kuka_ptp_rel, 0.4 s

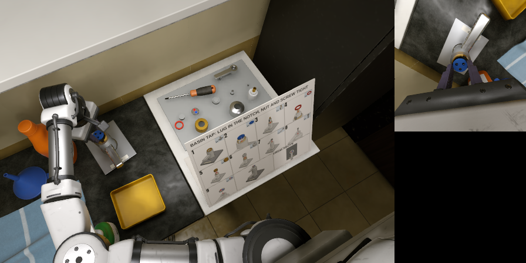R joints -68 100 91 83 -101 -91 114, 762 252 132, -1 -2 -100, -78 63 -1, 33. Torso joints 664. Base. Camera 339 104 871, 34 -17 -92, -48 -88 -1

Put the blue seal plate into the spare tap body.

PTP_REL {A1 -0.25, A2 -0.59, A3 0.27, A4 0.45, A5 0.59, A6 0.43, A7 0.41}
GRIP(23.2)
